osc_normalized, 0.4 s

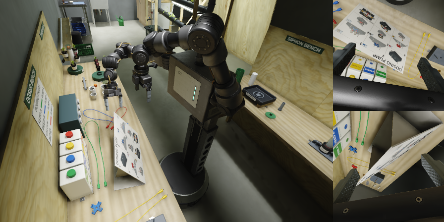R 472 -289 307, 19 49 -85, -85 -35 -39, 110. L 385 -45 539, 0 0 -100, 0 100 0, 110. Base. Camera 717 612 1071, -45 -60 -66, -83 56 6

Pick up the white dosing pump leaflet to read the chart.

[0.161, 0.194, 0.042, -0.452, -0.380, 0.594, -1.00, 0.000, 0.000, 0.000, 0.000, 0.000, 0.000, -1.00, 0.000, 0.000, 0.000]
